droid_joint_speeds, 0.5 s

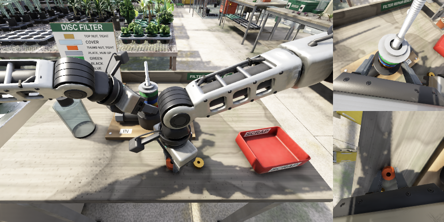R joints 101 17 -109 119 92 -71 -23, 308 -17 14, 0 0 -100, 83 55 0, 32. L joints 97 50 -99 125 63 -47 42, 455 66 108, 50 -49 -71, -70 -71 0, 75. Torso joints 363. Base. Head 0 43. Camera 123 0 390, 73 0 -69, 0 -100 0

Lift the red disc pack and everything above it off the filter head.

[-0.04, 0.01, 0.01, 0.00, -0.03, -0.02, 0.00, 0.80, -0.04, -0.13, 0.00, -0.13, -0.02, 0.02, 0.01, 0.56, 0.005, 0.000, 0.000, 0.000, 0.00, 0.00]
